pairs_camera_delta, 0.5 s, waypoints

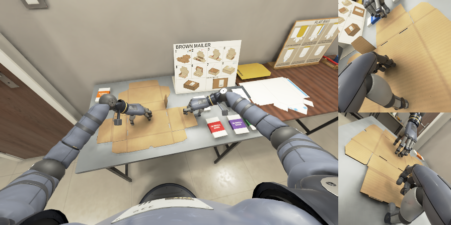R 124 18 750, -32 58 75, -95 -14 -29, 27, tips 16 17 107, 16 75 108, 6 43 74, -10 40 66, -21 39 59. L -162 49 721, 0 58 81, -93 29 -22, 84, tips 14 -1 125, 21 -96 126, 4 -104 125, -12 -100 122, -27 -98 105. Base. Head -6 54. Camera 627, 0 -59 -81

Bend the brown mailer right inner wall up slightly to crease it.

R: position x=-8 y=-11 z=-14 rotation rx=-0.6 ry=-9.7 rz=+7.1 grip=-4 thumb thumb_x=+1 thumb_y=+3 thumb_z=-2 index index_x=+0 index_y=+1 index_z=+0 middle middle_x=+0 middle_y=+0 middle_z=+0 ring ring_x=+0 ring_y=+0 ring_z=+0 little little_x=+0 little_y=+0 little_z=+0 | L: position x=-3 y=+12 z=+13 rotation rx=-1.4 ry=-1.6 rz=+1.2 grip=-1 thumb thumb_x=+0 thumb_y=+2 thumb_z=+0 index index_x=+0 index_y=-1 index_z=+0 middle middle_x=+0 middle_y=+3 middle_z=+1 ring ring_x=+0 ring_y=+0 ring_z=+0 little little_x=+0 little_y=-2 little_z=+0 | head pan=+0.2 tilt=+0.0
